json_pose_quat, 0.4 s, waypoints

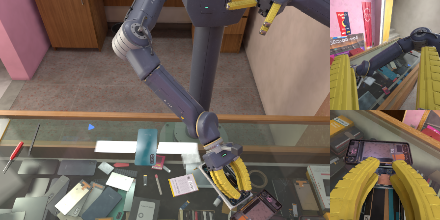R 851 -138 37, 80 34 -50, 39 -92 0, 21. L 470 -65 412, 51 -86 -7, -84 -51 19, 110. Camera 1161 -426 798, -67 11 -74, 16 99 0
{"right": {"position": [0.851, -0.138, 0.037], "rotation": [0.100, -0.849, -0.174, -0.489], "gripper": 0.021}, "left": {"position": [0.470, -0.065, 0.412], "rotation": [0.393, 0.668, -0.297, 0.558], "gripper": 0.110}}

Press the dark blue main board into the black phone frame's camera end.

{"right": {"position": [0.850, -0.139, 0.034], "rotation": [0.101, -0.851, -0.174, -0.485], "gripper": 0.020}, "left": {"position": [0.471, -0.066, 0.412], "rotation": [0.393, 0.668, -0.297, 0.557]}}
